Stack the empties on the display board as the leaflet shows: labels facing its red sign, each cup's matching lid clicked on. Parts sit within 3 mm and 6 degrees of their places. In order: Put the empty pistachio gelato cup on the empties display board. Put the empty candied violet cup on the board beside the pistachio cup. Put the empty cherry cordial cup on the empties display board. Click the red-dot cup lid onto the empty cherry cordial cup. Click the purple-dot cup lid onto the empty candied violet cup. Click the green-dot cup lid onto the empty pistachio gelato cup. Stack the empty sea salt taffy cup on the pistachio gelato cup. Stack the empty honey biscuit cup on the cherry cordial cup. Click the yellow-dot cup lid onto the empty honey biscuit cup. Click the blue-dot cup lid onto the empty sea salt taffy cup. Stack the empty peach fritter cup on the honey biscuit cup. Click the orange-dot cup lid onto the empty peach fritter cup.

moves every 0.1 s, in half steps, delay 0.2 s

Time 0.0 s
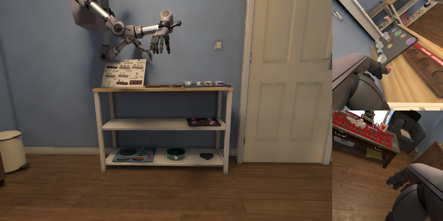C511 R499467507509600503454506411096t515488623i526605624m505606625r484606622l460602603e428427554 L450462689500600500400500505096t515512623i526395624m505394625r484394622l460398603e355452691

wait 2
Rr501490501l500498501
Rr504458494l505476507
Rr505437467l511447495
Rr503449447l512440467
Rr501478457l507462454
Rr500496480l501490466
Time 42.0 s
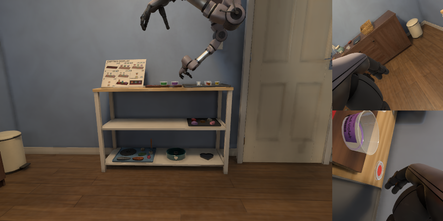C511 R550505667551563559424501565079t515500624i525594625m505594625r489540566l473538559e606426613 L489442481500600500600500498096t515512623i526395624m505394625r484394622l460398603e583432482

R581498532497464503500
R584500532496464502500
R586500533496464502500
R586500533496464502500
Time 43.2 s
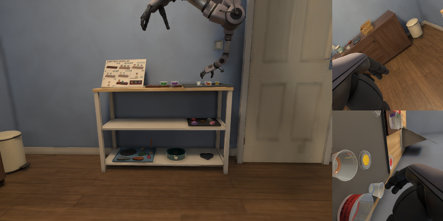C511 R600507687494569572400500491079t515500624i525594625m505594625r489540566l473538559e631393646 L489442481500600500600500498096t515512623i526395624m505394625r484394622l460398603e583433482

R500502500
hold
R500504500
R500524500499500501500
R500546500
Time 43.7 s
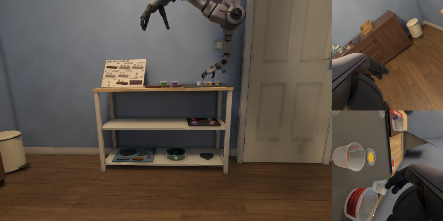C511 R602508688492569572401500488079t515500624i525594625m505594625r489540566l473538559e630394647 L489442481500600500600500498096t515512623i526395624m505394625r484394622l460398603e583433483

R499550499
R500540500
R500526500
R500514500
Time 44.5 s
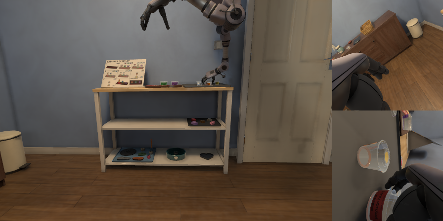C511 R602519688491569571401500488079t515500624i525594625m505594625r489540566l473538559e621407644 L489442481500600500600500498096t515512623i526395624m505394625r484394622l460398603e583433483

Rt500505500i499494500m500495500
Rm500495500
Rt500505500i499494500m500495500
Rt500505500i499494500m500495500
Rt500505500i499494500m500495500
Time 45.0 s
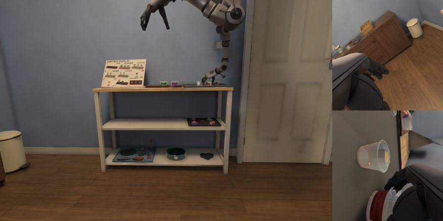C511 R602519688491570571401500488071t515503624i524588625m505590625r489540566l473538559e621407644 L489442481500600500600500498096t515512623i526395624m505394625r484394622l460398603e583433483

Rt500505500i499495500m500495500
Rt500505500i500495500m500495500
Rt501500500i500499500m500495500
Rt500501500m500499500
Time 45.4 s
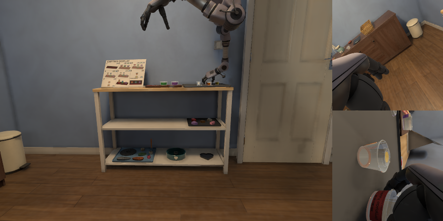C511 R602519688491569571401500488059t515509624i524582625m505584625r489540566l473538559e621407644 L489442481500600500600500498096t515512623i526395624m505394625r484394622l460398603e583433483

Rt500505500i500498500m500499500r500500499l500500499
Rt500506500r500500497l500500498
Rt500506500l500500497
R500496500i500497500m500498500r500500497
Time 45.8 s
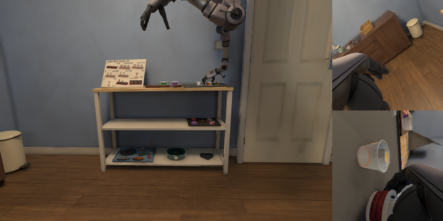C511 R602519688491569571401500488058t515509624i524581625m505582625r489540566l473537559e621407644 L489442481500600500600500498096t515512623i526395624m505394625r484394622l460398603e583433483

R500490500r500501498l500501498
R499466501r500501498
R493442499500502500500
R465438491500506500500
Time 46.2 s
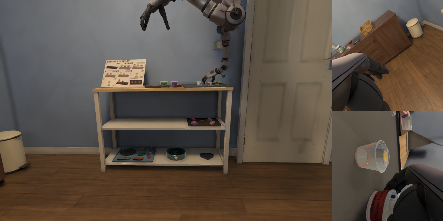C511 R602518688491569571401500488057t515510624i524580625m505582626r489540562l473538556e622406644 L489442481500600500600500498096t515512623i526395624m505394625r484394622l460398603e583433483

R431446482500508500500
R406468476500508500500
R398484474501508501500
R392494471500508503500
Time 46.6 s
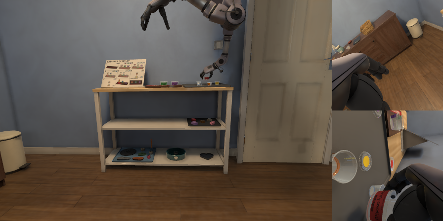C511 R595506686495570571400501492056t515510624i524580625m505582626r489541561l473538556e631392648 L489442481500600500600500498096t515512623i526395624m505394625r484394622l460398603e583432482

R393496472500508503500
R393498472501508501500
R393498472500508500500
R396498472500508500500
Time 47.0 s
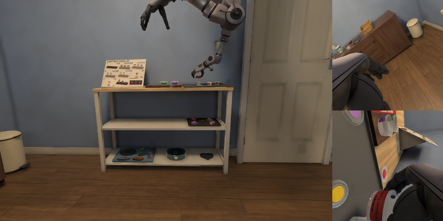C511 R573504680499570572400500499056t515510624i524580625m505582626r489541561l473538556e630396646 L489442481500600500600500498096t515512623i526395624m505394625r484394622l460398603e583433483

R396496475501508501500
R393496472501508501500
R395498474500508500500
R393498472500510500500
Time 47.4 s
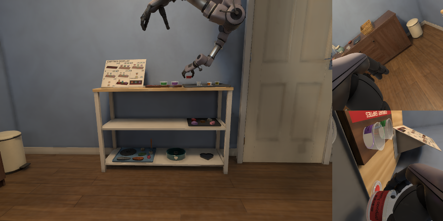C511 R550504675504570572400500505056t515510624i524580625m505582626r489541561l473538556e624407638 L489442481500600500600500498096t515512623i526395624m505394625r484394622l460398603e583433483

R398496474500510500500
R398496474500508500500
R395498474503508500500
R393498472503508500500
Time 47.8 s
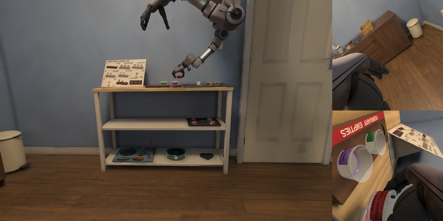C511 R527503669509570571401500513056t515510624i524580625m505582626r489541561l473538556e612421627 L489442481500600500600500498096t515512623i526395624m505394625r484394622l460398603e583433483

R395496474500508500500
R395496474500508500500
R392498474500510500500
R393500472499510501500
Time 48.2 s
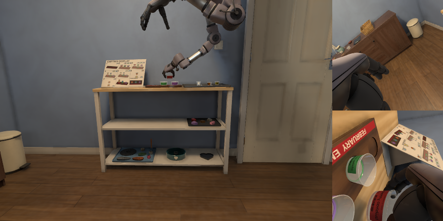C511 R505503663513569571402500519056t515510624i524580625m505582626r489541561l473538556e593431618 L489442481500600500600500498096t515512623i526395624m505394625r484394622l460398603e583433483

R395502474499508501500
R402518475500508500500
R412534478500508500500
R444542485500506500500
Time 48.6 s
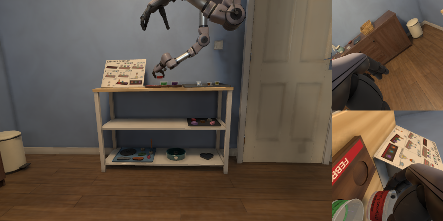C511 R482503658518570570403500525056t515510624i524580625m505582626r489541561l473538556e570435611 L489442481500600500600500498096t515512623i526395624m505394625r484394622l460398603e583433483

R473542492
R494530498
hold
hold
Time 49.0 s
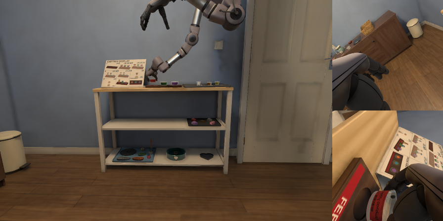C511 R469511654522569569405500530056t515510624i524580625m505582626r489541561l473538556e550433609 L489442481500600500600500498096t515512623i526395624m505394625r484394622l460398603e583433483

hold
R500510500
R500520500
R499520499501502501500
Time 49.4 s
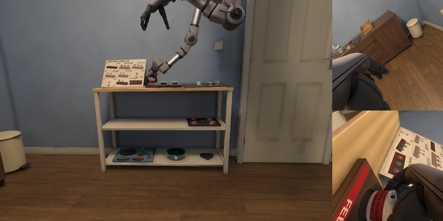C511 R469512654521569569404500530056t515510624i524580625m505582626r489541561l473538556e549433609 L489442481500600500600500498096t515512623i526395624m505394625r484394622l460398603e583433483

R500516500
R500512500
R500508500
hold
